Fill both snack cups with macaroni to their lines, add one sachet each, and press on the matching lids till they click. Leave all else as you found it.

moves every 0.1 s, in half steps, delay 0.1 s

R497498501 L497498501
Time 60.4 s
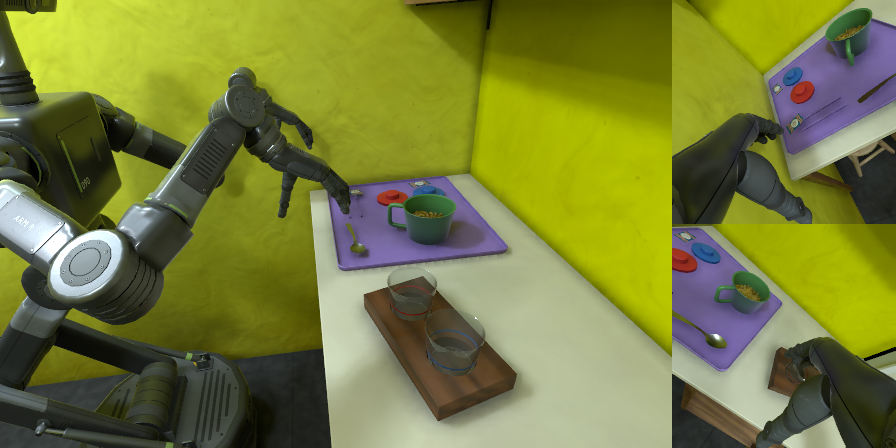C530 R486581409500600500599500516096t515488623i521606624m504606625r487607622l472604602e428565342 L463586521500600500401500484096t515512623i521394624m504394625r487393622l472396602e395600526

hold
Li501500500r500511501l500502501
Li502500500m501500500r500542494l502524507
Lm502500500r502564467l506554496
Li502500500r503553448l507562468
Lr502525452l504540454
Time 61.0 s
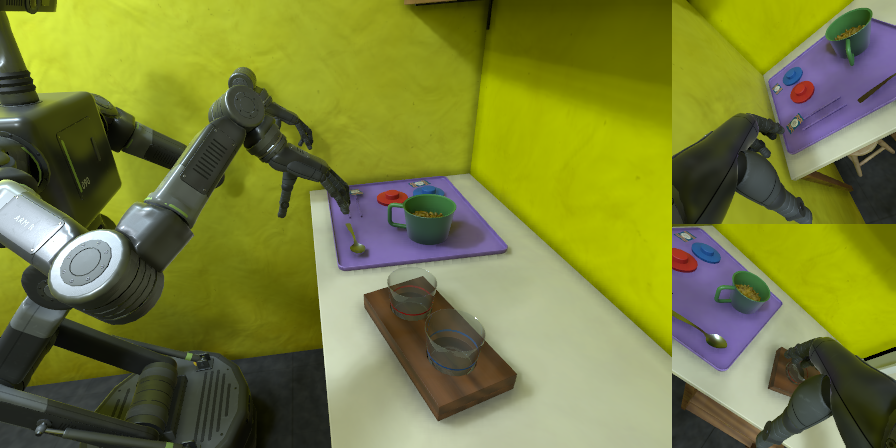C530 R486581409500600500599500516096t515488623i521606624m504606625r487607622l472604602e428565342 L463586521500600500401500484096t515512623i523395624m505394625r488435615l474421609e395600526

hold
Ll501500485
Lr500500498l501500497
Ll501500498 B503498499
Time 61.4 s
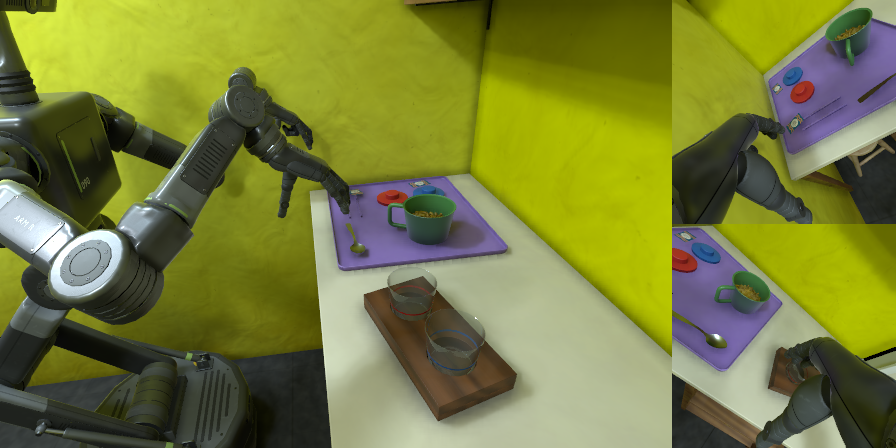C530 R486581409500600500599500516096t515488623i521606624m504606625r487607622l472604602e428565342 L463586521500600500401500484096t515512623i524395624m506394625r490460567l478461563e395600526

L498498499r500500499 B509493497
Ll500500498 B518486494
Ll500500498 B527479490
B535473487
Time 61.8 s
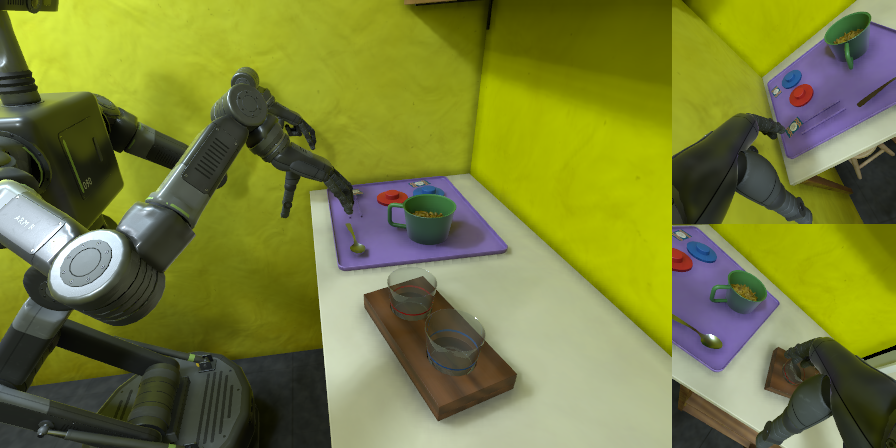C530 R489580407500600500599500515096t515488623i521606624m504606625r487607622l472604602e431565339 L467586519500600500401500485096t515512623i524395624m506394625r490460566l479461562e400600523

B542468485
B547464484
B550462482
B552460481
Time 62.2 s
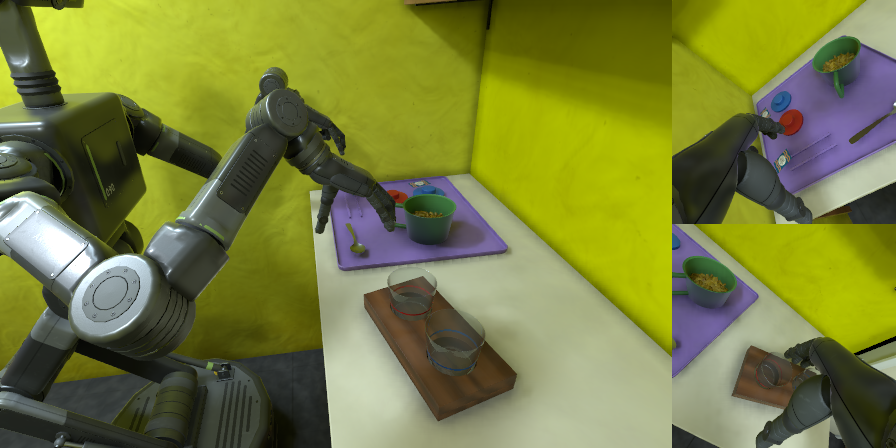C530 R508581389500600500599500511096t515488623i521606624m504606625r487607622l472604602e446565325 L490586502500600500401500489096t515512623i524395624m506394625r490460566l478461560e423600510

R499498497 B552460482
B550461483
B548463483
B542468485
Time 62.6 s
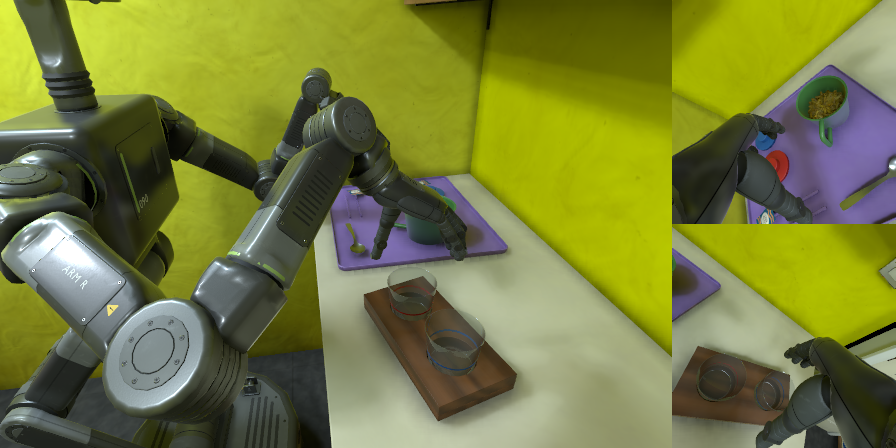C530 R530581366500600500600500505096t515488623i521606624m504606625r487607622l472604602e464565306 L519586480500600500400500495096t515512623i524395624m506394625r490460566l478461560e451600492

B535473487
B528479490
B520485493
B510492496
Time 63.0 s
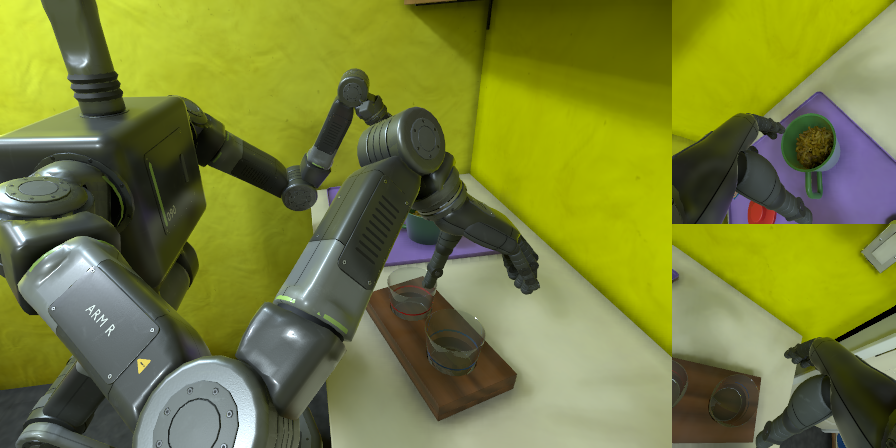C530 R545581349500600500600500501096t515488623i521606624m504606625r487607622l472604602e476565291 L538586463500600500400500499096t515512623i524395624m506394625r490460566l478461560e471600478

hold
hold
hold
hold
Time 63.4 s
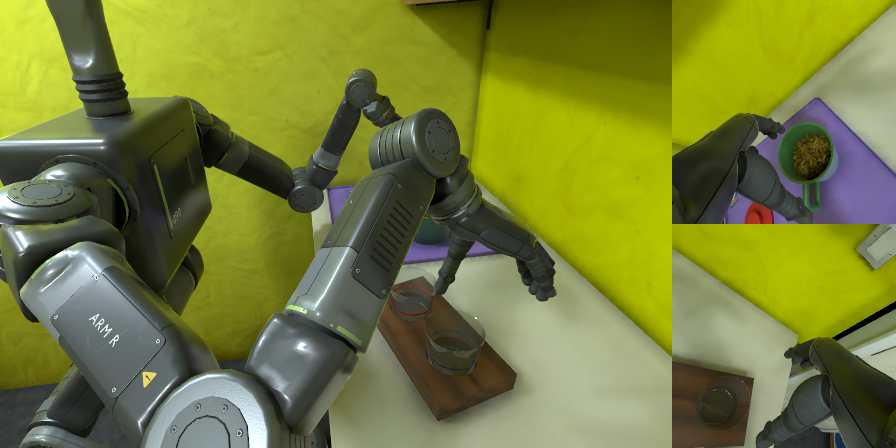C530 R546580346500600500600500501096t515488623i521606624m504606625r487607622l472604602e478565289 L540586461500600500400500499096t515512623i524395624m506394625r490460566l478461560e474600475

hold
hold
hold
hold
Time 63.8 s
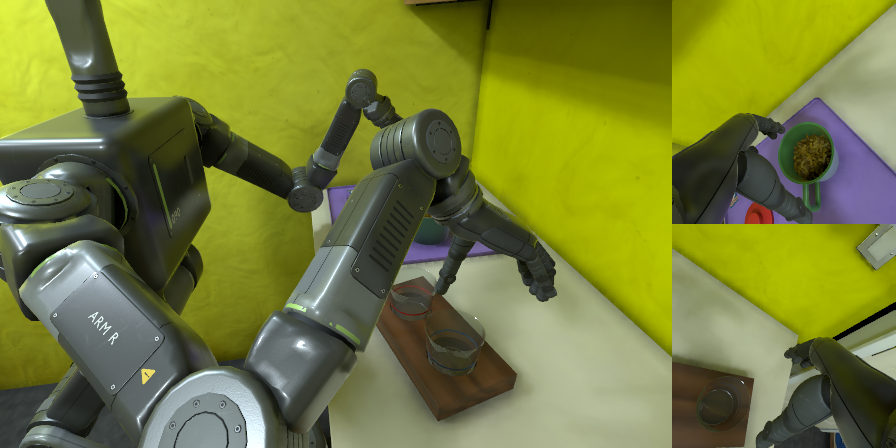C530 R547581346500600500600500501096t515488623i521606624m504606625r487607622l472604602e478565289 L541586460500600500400500499096t515512623i524395624m506394625r490460566l478461560e474600475

hold
hold
R498500517501496498500t500502501i500498501m500497500r500497500l500498501 L484500505499504497500t500497501i500506501m500503500
R498504537502492496500t500508501i500492501m500492500r500492500l500494503 L464502509497510492500t500492501i500511501m500508500
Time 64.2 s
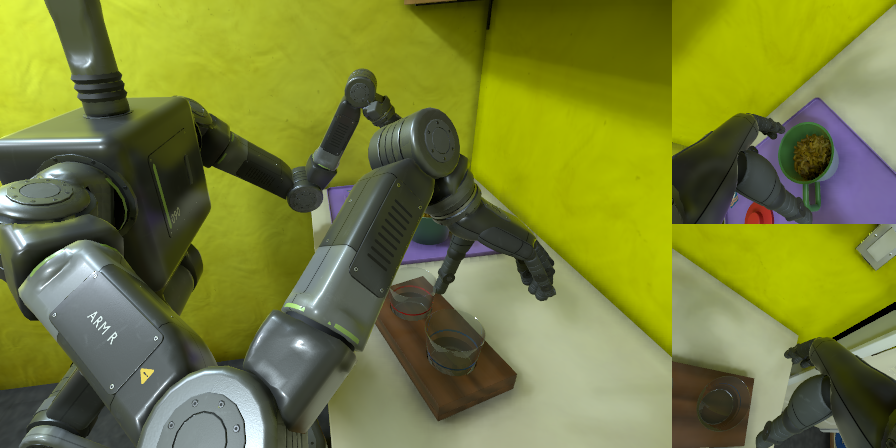C530 R546581346500600500600500501096t515488623i521606624m504606625r487607622l472604602e478565289 L541586460500600500400500499096t515512623i524395624m506394625r490460566l478461560e474600475

R494508566503488495500t500511501i500489501m500488500r500488500l500492504 L440506517494518486500t500488501i500514501m500512500e446532542
R493510586501484494500t500512500i500487500m500488500r500488500 L421510524493524483500t500488501i500512500m500512500e421536570
R493512601502480492500t500512500i500489500m500488500r500488500l501496502 L409512526491526482500t500488500i500511500m500512500e396530589
R494514606503480490500t500513500i500488500m500488500r500488500l501493503 L403512526489528481500t500488500i500511500m500512500e374522596
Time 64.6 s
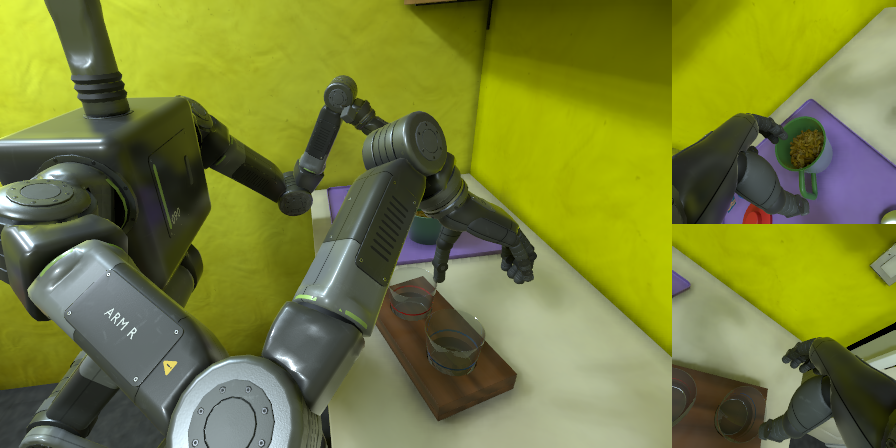C530 R546583358503600502600497509080t515499624i521594625m504595625r488595622l472597606e482567294 L530587463508600497401509511079t515501624i524409626m506405625r490460566l478461560e463606483

R495516605504480491500t500505500i500498500m500499500r500494500l501491503 L403512526489530481500t500489500i500504500m500511500e364522576
R493516604504478491500t500515500i500493500m500497500r500495500l500490502 L402512523490532479500t500496500i500504500m500505500
R494516602504478491500t500503500i500497500m500496500r500497500l499500500 L404512522490530479500t500497500m500504500
R494516602504480491500t500508500i500495500m500496500l500499500 L404512524489530481500t500497500i500503500l501500499
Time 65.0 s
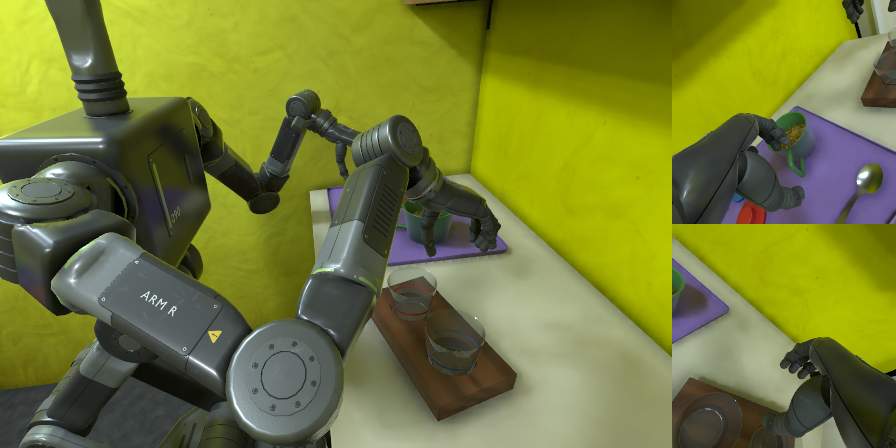C530 R545586381509599505597490524061t515510624i521585625m504588625r488585622l473587609e488571305 L510590468521597487408524530056t515489625i524418626m506418625r490460566l478461560e436612498

R495516600504480491500t501518497i500489499m500492499l500497500e518518563 L405514525489530481500t500487499i499507499m500507499r500500498l501500498e390534461
R494514602504480491500t500498500i500499500m500498500e516518566 L404514526490530479500t500499500i500501500m500501500r501500500l501500500e399530448
R495516600504480491500i500502500l500498500e515516565 L405514525490530479500i500499500e408522446
R495514600504478491500e514506563 L405514525491530482500r500500501l500500501e422514450
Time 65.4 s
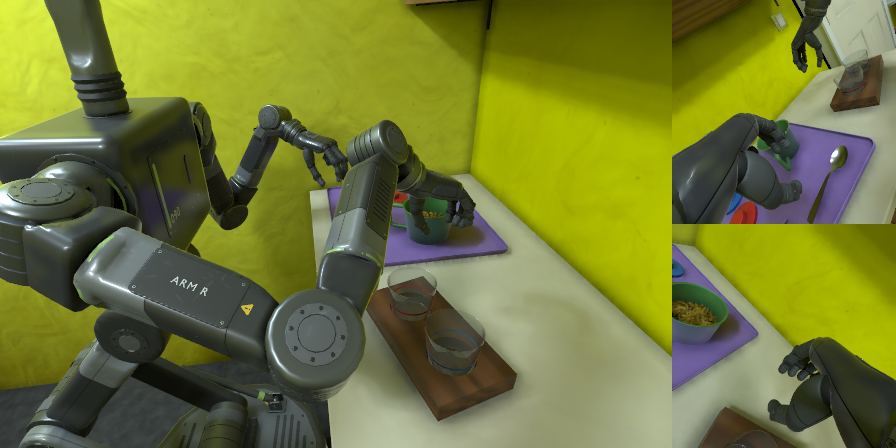C530 R544590404514599509591484538038t516525623i521576625m504580625r488582622l473584609e492574319 L491593473532591474421540547043t515481624i523423625m506423625r490460565l479461559e412619490

R495516600504478491500e516488557 L408514524491528482500i500498500e425504458
R496514603504480491500t500498500e516480557 L415512523491526482500e418490475
R496516603504480491500e516474559 L434510516494522486500e434486490
R497516601504480491500l500499500e511482563 L456508512495516491500e453486499
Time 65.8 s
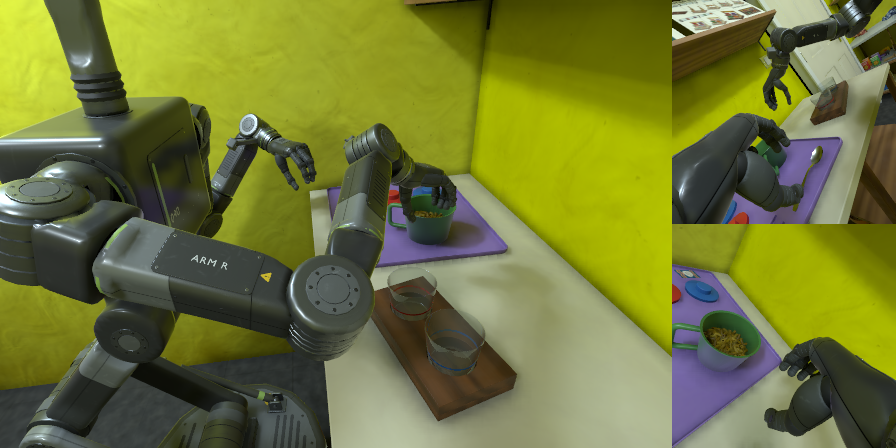C530 R543593426518597514583478551053t515513624i521581625m504581625r488582622l472584609e495572332 L472596477538584462438554558051t515487625i524420625m506420625r490460566l479461560e395620481

R500514596504480491500 L478504505e474490503
R499514589504482491500 Le489494504
R498510568504486493500e499490551
R498506546503490495500e503478530
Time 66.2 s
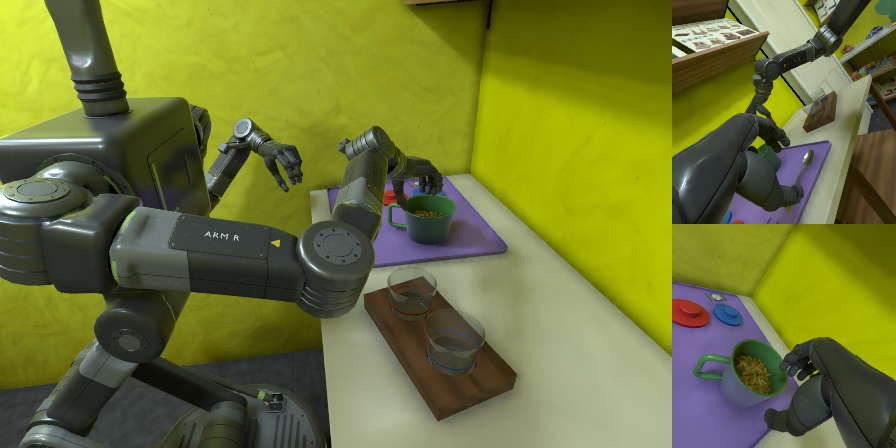C530 R542597447522596519573471562053t515513624i521581625m504581625r488582622l472583609e496570346 L466597479539582458445557561051t515487625i524420625m506420625r490460566l479461560e388618480

R501500521e504482515
hold
hold
hold
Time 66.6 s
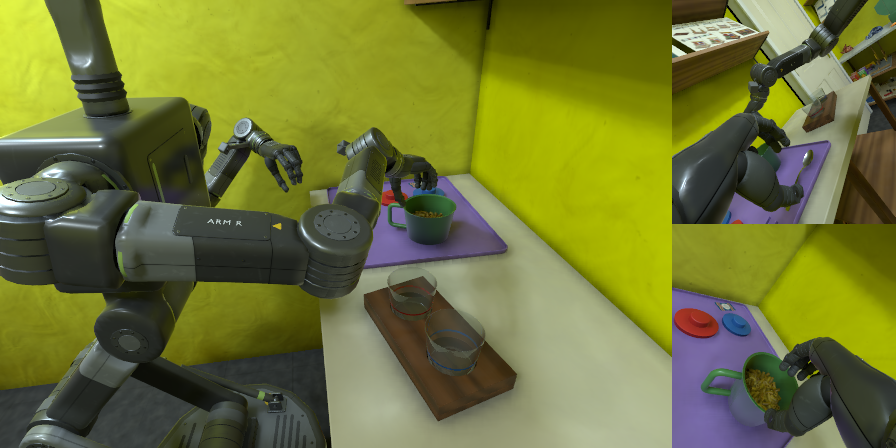C530 R542598454523595521570469565053t515513624i521581625m504581625r488582622l472583609e496567350 L466597479539582458445557561051t515487625i524420625m506420625r490460566l479461560e388618481

hold
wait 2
R500498496 L502496496
hold
L499498497
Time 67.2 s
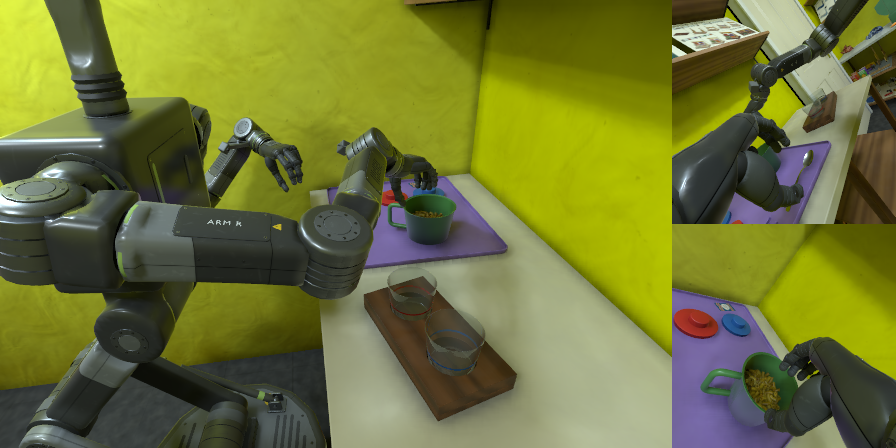C530 R542598453523595521570469565053t515513624i521581625m504581625r488582622l472583609e496567350 L466597478539582458445557561051t515487625i524420625m506420625r490460566l479461560e388618481

R501498498
R501500498
R500510500e502492501 L501498498
R498524499e503488499
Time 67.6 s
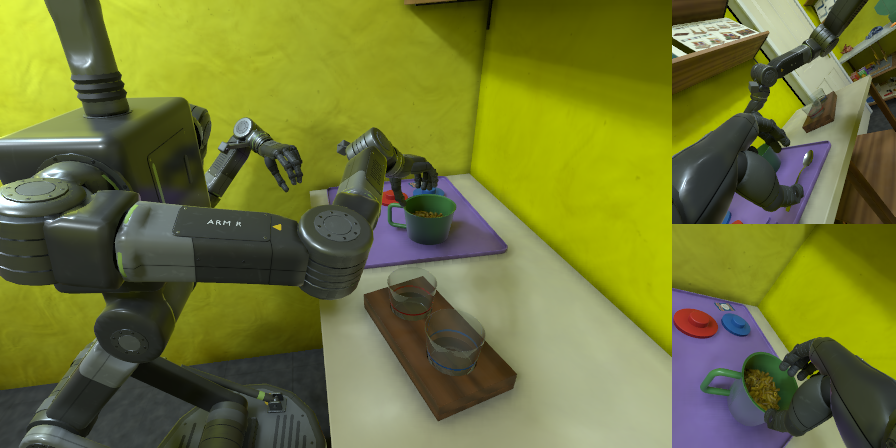C530 R542598453523595521570469565053t515513624i521581625m504581625r488582622l472583609e496567350 L466597478539582458445557561051t515487625i524420625m506420625r490460566l479461560e388618481

R499540497e501492498
R499552497e500500500
R498556499e496514503
R498552499
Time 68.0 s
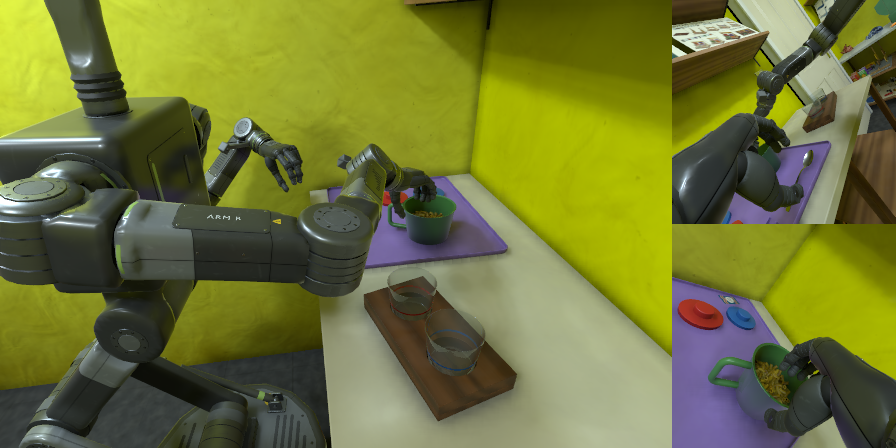C530 R542607453523595521570469565053t515513624i521581625m504581625r488582622l472583609e497566350 L466597478539582458445557561051t515487625i524420625m506420625r490460566l479461560e388618481

R498544499
R498534499
R498518499
R501504498
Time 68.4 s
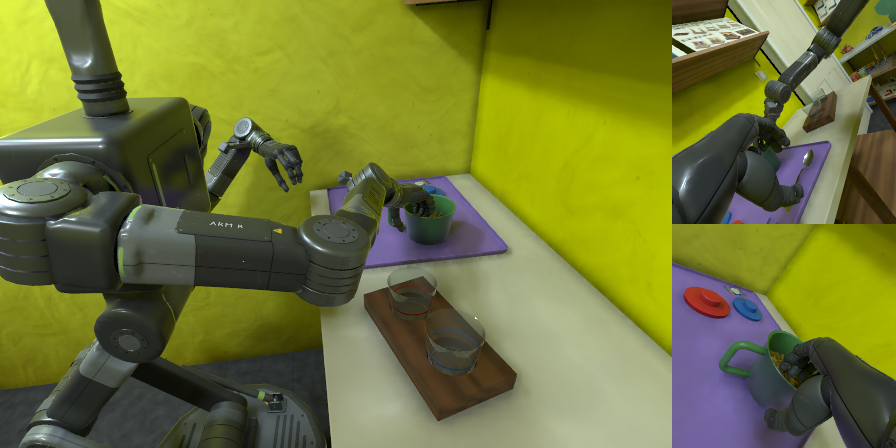C530 R541616454523595521570469565053t515513624i521581625m504581625r488582622l472583609e495570350 L466597478539582458445557561051t515487625i524420625m506420625r490460566l479461560e388618481

R501498498
Rt500503500i500497500m500497500r500497500l500498500
Rt500505500i500495500m500495500r500495500l500496500
Ri500495500m500495500r500495500l500496500
Rt500504500i500495500m500495500r500495500l500496500
Rt500504500i500495500m500495500r500495500l500496500
